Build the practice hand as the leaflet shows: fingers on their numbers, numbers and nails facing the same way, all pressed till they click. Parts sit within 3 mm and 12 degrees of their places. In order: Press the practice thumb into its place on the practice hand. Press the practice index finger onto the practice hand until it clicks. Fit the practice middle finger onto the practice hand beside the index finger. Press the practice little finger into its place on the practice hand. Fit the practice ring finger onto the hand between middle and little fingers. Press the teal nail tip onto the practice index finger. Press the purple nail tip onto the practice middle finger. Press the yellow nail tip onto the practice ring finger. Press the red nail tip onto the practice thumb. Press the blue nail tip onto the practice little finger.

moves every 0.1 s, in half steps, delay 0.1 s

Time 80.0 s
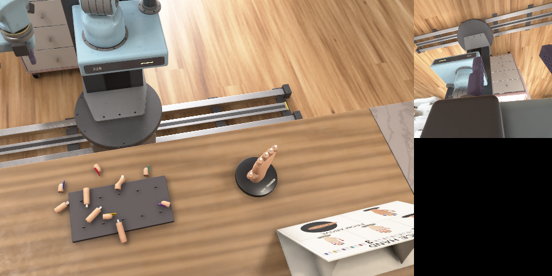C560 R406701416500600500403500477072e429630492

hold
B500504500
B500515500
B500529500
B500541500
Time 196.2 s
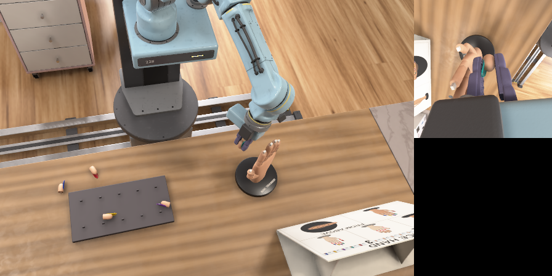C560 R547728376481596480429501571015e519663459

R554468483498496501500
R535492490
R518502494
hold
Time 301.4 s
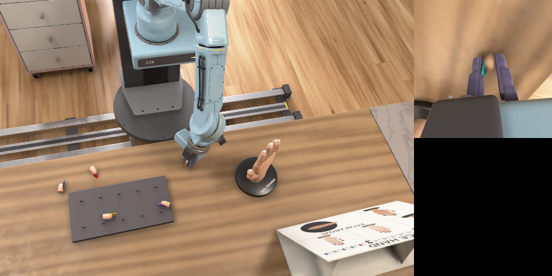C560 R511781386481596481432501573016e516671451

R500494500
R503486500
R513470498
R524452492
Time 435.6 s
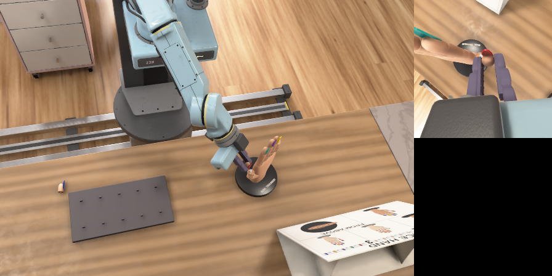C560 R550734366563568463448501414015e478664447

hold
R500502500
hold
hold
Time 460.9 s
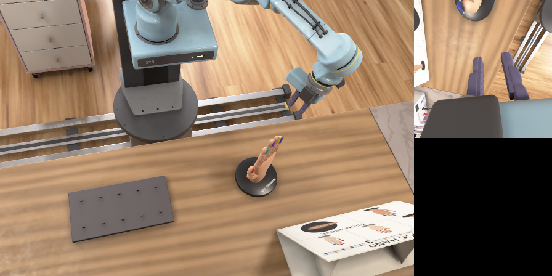C560 R582715398480597485433498574024e544674471

hold
hold
hold
hold
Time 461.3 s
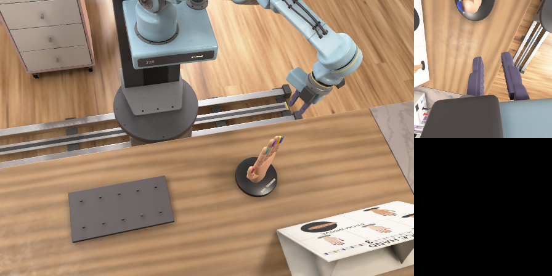C560 R582715398480597485433498574024e544674471

done
